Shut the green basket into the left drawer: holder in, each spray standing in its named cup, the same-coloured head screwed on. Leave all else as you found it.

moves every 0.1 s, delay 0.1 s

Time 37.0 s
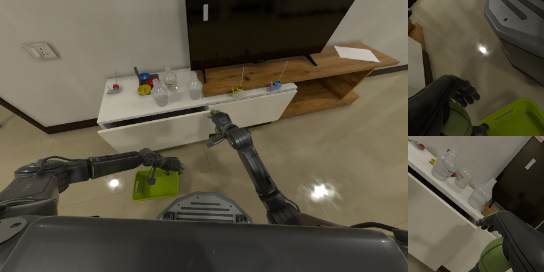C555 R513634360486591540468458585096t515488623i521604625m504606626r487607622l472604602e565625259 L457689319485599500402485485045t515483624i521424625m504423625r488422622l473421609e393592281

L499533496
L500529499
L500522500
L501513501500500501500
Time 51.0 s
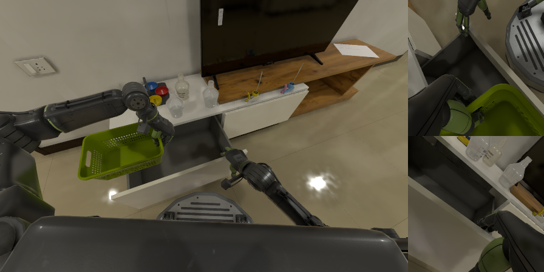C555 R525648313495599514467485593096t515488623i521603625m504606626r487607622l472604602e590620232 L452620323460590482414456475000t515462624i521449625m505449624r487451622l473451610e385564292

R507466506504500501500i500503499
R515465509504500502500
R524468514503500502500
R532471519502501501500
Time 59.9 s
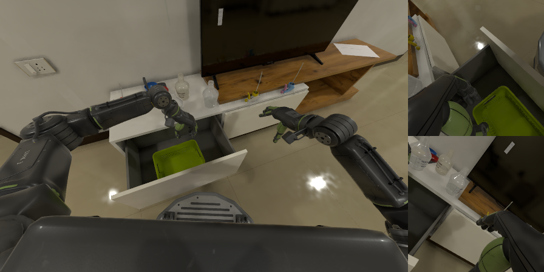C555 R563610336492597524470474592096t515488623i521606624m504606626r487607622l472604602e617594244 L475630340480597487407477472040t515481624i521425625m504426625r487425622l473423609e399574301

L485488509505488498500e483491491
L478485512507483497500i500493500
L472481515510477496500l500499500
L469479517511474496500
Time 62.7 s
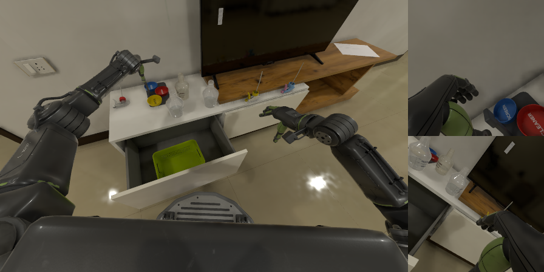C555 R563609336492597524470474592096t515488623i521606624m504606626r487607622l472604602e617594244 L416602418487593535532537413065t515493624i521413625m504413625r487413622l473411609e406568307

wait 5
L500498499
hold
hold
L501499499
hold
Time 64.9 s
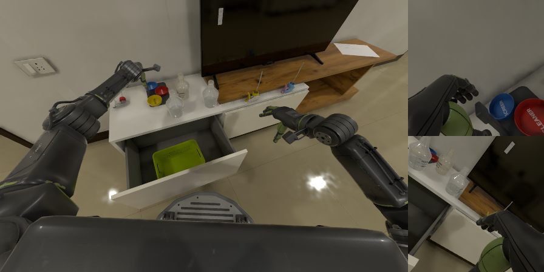C555 R563609336492597524470474592096t515488623i521606624m504606626r487607622l472604602e617594244 L413613421487593536532538413065t515493624i521413625m504413625r487413622l473411609e410572308

L499502500
L499500500
hold
hold
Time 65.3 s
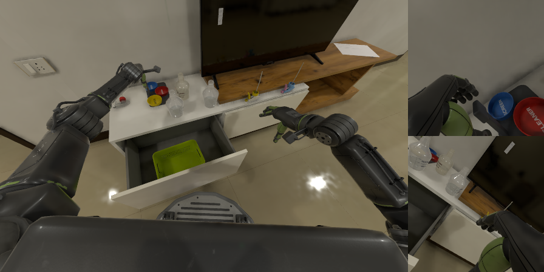C555 R563609336492597524470474592096t515488623i521606624m504606626r487607622l472604602e617594244 L412614422487593536532538413065t515493624i521413625m504413625r487413622l473411609e411572308

Lt500493500i500505500m500505500r500505500l500503500
hold
Li500505500m500505500r500505500l500503500
Lt500495500i500505500m500505500r500505500l500504500
Li500505500m500505500r500505500l500504500
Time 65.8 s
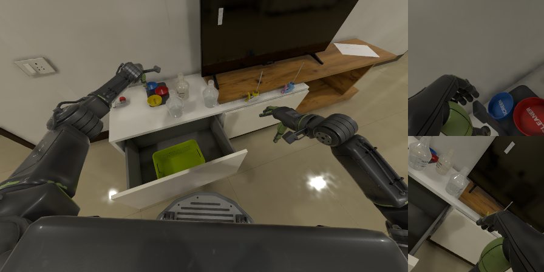C555 R563609336492597524470474592096t515488623i521606624m504606626r487607622l472604602e617594244 L412614422487593536532538413054t515487624i521418625m504418625r487418622l473414609e411572308

Lt500496500i500505500m500505500r500505500l500504500
Lt500497500i500505500m500505500r500505500l500504500
Lt500497500i500505500m500505500r500505500l500504500
Lt500497500i500505500m500505500r500505500l500504500
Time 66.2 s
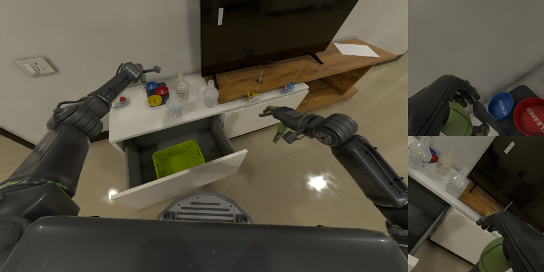C555 R563609336492597524470474592096t515488623i521606624m504606626r487607622l472604602e617594244 L412614422487593536532538413042t515482624i521425625m504425625r487425622l473420609e411572308

Lt500497500i500505500m500505500r500505500l500504500
Lt500497500i500505500m500505500r500505500l500504500
Lt500496500i500505500m500505500r500505500l500504500
Lt500501500i500505500m500505500r500505500l500504500
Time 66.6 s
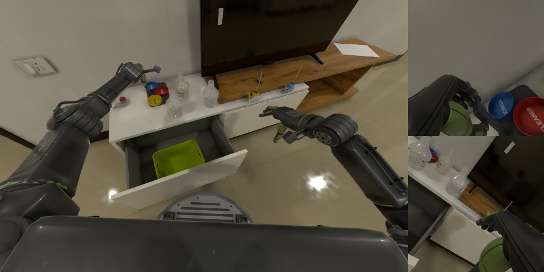C555 R563609336492597524470474592096t515488623i521606624m504606626r487607622l472604602e617594244 L412614422487593536532538413033t515479624i521431625m504431625r487431622l473425609e411572308

Li500500499m500505500r500505500l500504500
Li500499500m500505500r500505500l500504500
Li500499500m500505500r500505500l500505500
Lm500505500r500505500l500505500
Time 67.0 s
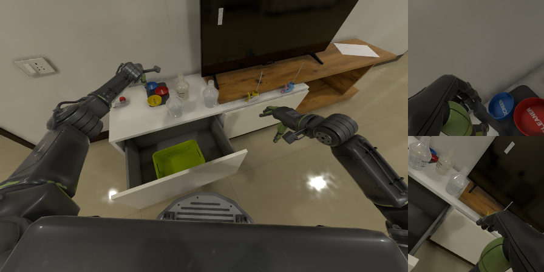C555 R563609336492597524470474592096t515488623i521606624m504606626r487607622l472604602e617594244 L412614422487593536532538413032t515481624i521431625m504437625r487436622l473430609e411572308

Lm500505500r500505500l500505500
Lm500505500r500506500l500505500
Lm500505500r500506500l500505500
Lm500505500r500506500l500505500
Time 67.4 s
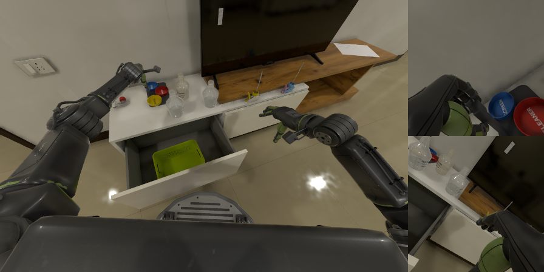C555 R563609336492597524470474592096t515488623i521606624m504606626r487607622l472604602e617594244 L412614422487593536532538413029t515481624i521431626m504443625r487443622l473436609e411572308

Lm500505500l500506500
Lt500486498i500507498m500502498r500498500l500503500
Lt500493500i500505500m500502500r500501500l500505500
Lt500495500i500502500m500501500r500498500l500501500
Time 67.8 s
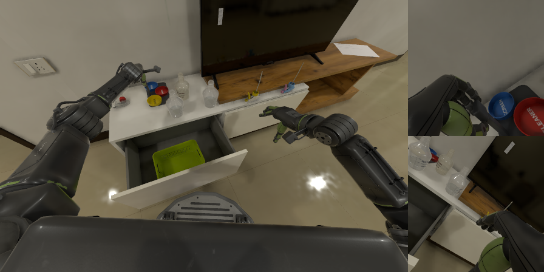C555 R563609336492597524470474592096t515488623i521606624m504606626r487607622l472604602e617594244 L412614422487593536532538413024t515479624i521432625m504448625r487448622l473442610e411572308

Lt501486497i499509498m500504499
Lt503474492i499516495m501507496
Lt503470490i499518494m501507496
L500497499t504470490i499522493m501507497r500501500l500501500
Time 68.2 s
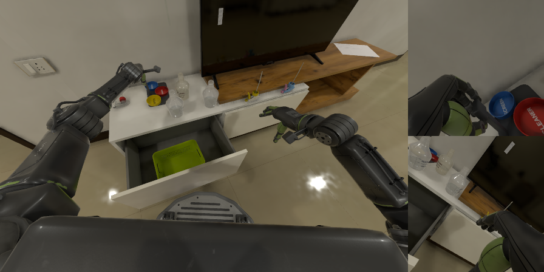C555 R563609336492597524470474592096t515488623i521606624m504606626r487607622l472604602e617594244 L412614422487593536532538413017t514474624i521430626m504454623r487446622l473443610e411572308

L500495499i499524492m500505499r500503500l500503500
L499492499t505472490i499526491r500504500l500504500
L498488499i499526492
L498483498
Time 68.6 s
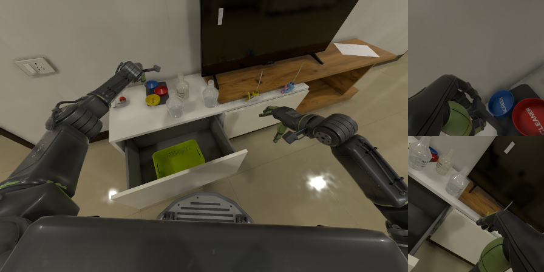C555 R563609336492597524470474592096t515488623i521606624m504606626r487607622l472604602e617594244 L412613421487593536532538413013t514472624i521430626m505458622r487448622l473446610e411572308

L499477496t506471490m500500501e489488498
L499471493
L498467490
L498464487
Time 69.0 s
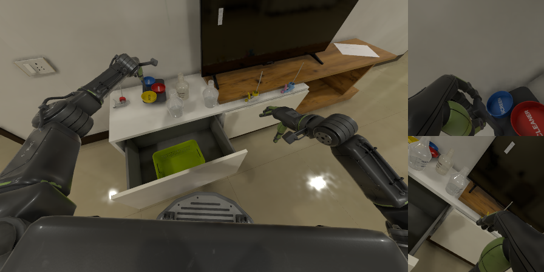C555 R563610336492597524470474592096t515488623i521606624m504606626r487607622l472604602e617594244 L412604420487592536532538413012t513472624i522430626m504458622r487450622l473447610e406568307

L498461486
L498460485t507472489i498527490m500501499
L498459484
L499462483
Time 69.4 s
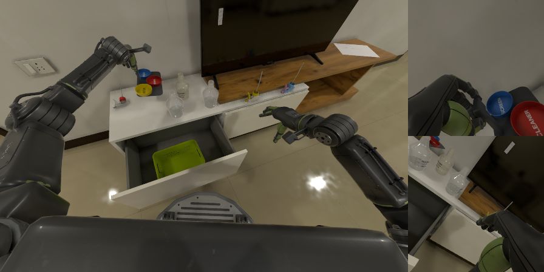C555 R563610336492597524470474592096t515488623i521606624m504606626r487607622l472604602e617594244 L411588414487592536532538413012t513472624i523430626m504459622r487450622l473447610e399563304

L501465481
L504472477t508472489m500499500e486487492
L506478472
L509487467
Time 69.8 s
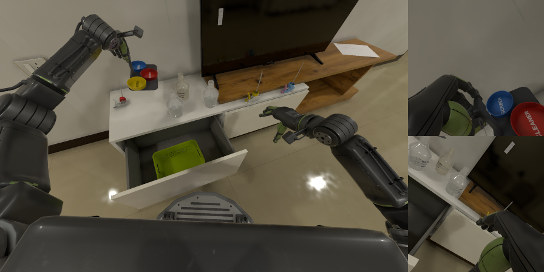C555 R563610336492597524470474592096t515488623i521606624m504606626r487607622l472604602e617594244 L412573406487592536532538413012t514472624i524430626m504459622r487450622l473447610e393558300

L512494463t508473490i496526491m501502499
L513498461499500500500
L514499460
L514500460t506471489
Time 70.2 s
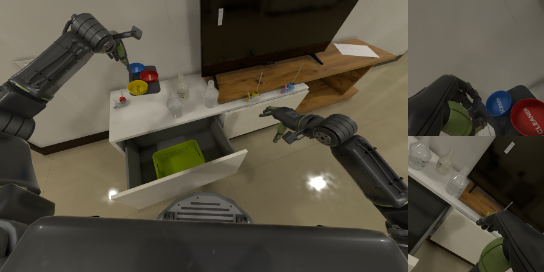C555 R563610336492597524470474592096t515488623i521606624m504606626r487607622l472604602e617594244 L416570391487592536532539413013t516473624i520430626m505459621r487450622l473447610e385558293

L515500460
L515500461e490497488
L514500461499502499500t502471489m499499501
L514499463499505499500
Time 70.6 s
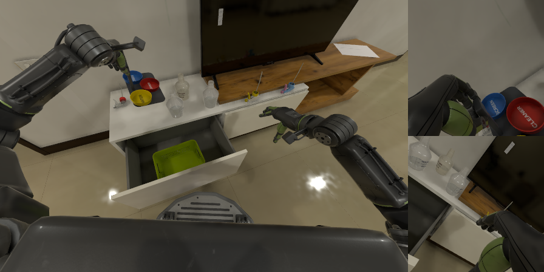C555 R563610336492597524470474592096t515488623i521606624m504606626r487607622l472604602e617594244 L423570373487592536532539413012t519473624i519430626m505460621r487450622l473447610e380558287

L514500466499509500500
L515500469500514500500t502472490i501525492m500501500
L515500471500518500500
L514499474499521499500
